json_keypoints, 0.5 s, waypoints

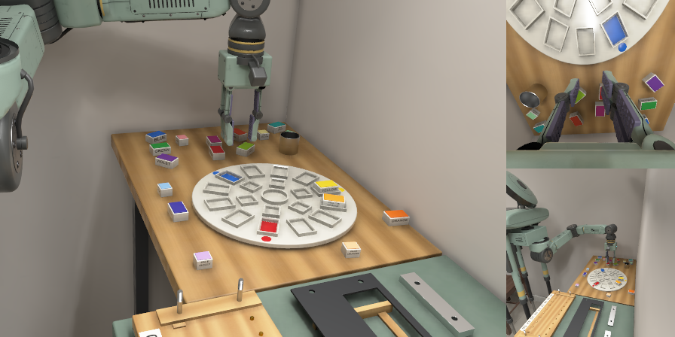R 656 245 67, 1 0 -100, -100 7 -1, 36. Camera 291 -616 438, 38 82 -43, 92 -38 8
{"arm": {"points": [655.1, 245.8, 187.4, 684.0, 243.3, 67.6, 627.8, 247.5, 67.2]}}

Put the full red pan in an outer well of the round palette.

{"arm": {"points": [629.2, 286.7, 165.9, 657.4, 284.5, 46.0, 601.3, 289.8, 45.9]}}
